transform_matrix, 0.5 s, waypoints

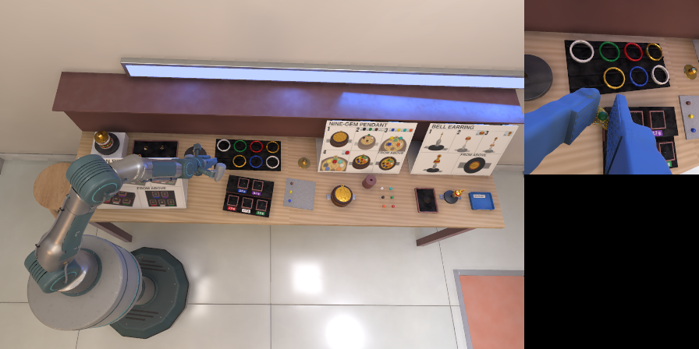R 553 -416 244, 51 -32 -80, -32 -93 17, 14. Base. Camera -13 -637 1630, 36 0 -93, 11 -99 4
matrix: 0.799 -0.321 0.508 0.553 -0.171 -0.932 -0.320 -0.416 0.576 0.169 -0.800 0.244; gripper: 0.014
base: 0.000 0.000 0.000

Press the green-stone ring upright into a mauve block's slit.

matrix: 0.675 -0.475 0.564 0.503 -0.278 -0.872 -0.402 -0.530 0.683 0.114 -0.721 0.213; gripper: 0.010
base: 0.000 0.001 0.000
